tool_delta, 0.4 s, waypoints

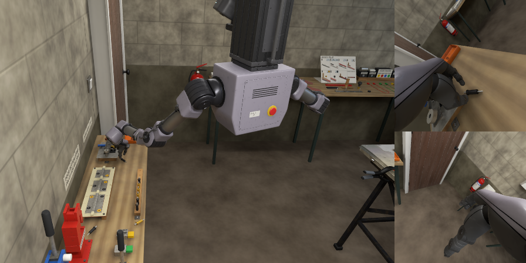R 387 676 1807, 0 100 0, -47 0 89, 96, tips 15 -12 123, 26 105 124, 5 106 125, -16 106 122, -40 102 103. L -392 998 1563, -15 98 8, -22 5 -97, 12, tips 15 -27 124, 22 -65 126, 5 -43 74, -11 -40 66, -27 -37 60. Base. Camera 1892, 3 46 89, 100 -5 0

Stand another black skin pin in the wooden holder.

R500500500 L506501529500500499501t500500500i500500499m500500500r500499499l500499499 B500500500
